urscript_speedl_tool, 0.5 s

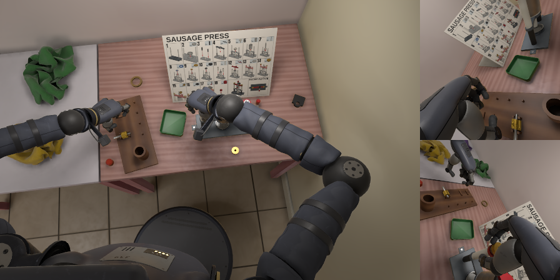R -37 890 335, 1 100 0, -73 0 68, 28, tips 18 26 124, 23 69 125, 6 70 125, -10 40 66, -22 39 59. L -321 978 342, 0 100 0, -60 0 -80, 21, tips 17 -22 107, 17 -71 108, 7 -44 74, -10 -40 66, -22 -39 59. Base. Camera 1869, 0 96 27, 100 0 0

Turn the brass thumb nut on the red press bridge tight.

speedl(in_tool([-0.084, 0.041, 0.001, 0.00, 0.00, 0.00]), a=5) # right
rq_move(181) # right
set_thumb([-0.007, -0.005, 0.000]) # right
set_index([0.001, -0.002, 0.000]) # right
set_middle([0.001, -0.003, 0.000]) # right
set_ring([0.000, 0.000, 0.000]) # right
set_little([0.000, 0.000, 0.000]) # right
speedl(in_tool([0.002, -0.003, 0.000, 0.00, 0.00, 0.00]), a=5) # left
rq_move(201) # left
set_thumb([0.000, 0.000, 0.000]) # left
set_index([0.000, 0.000, 0.000]) # left
set_middle([0.000, 0.000, 0.000]) # left
set_ring([0.000, 0.000, 0.000]) # left
set_little([0.000, 0.000, 0.000]) # left
set_base([0.000, 0.000, 0.000])
